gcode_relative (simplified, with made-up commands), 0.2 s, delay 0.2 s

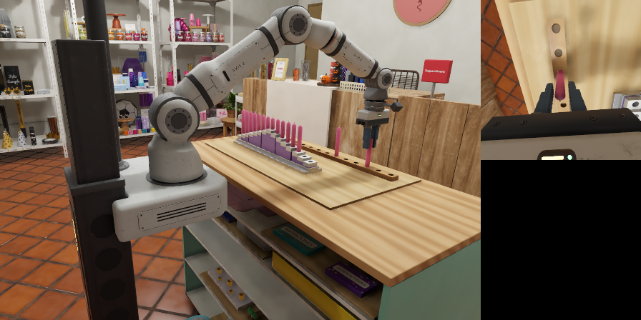R 723 -105 104, 0 0 -100, -100 1 0, 25. Base. Camera -245 -820 409, 50 81 -31, 85 -52 1

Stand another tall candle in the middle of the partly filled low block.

G91 G1 X0.2 Y0.0 Z2.1 A0.0 B0.0 C0.0 S9.9
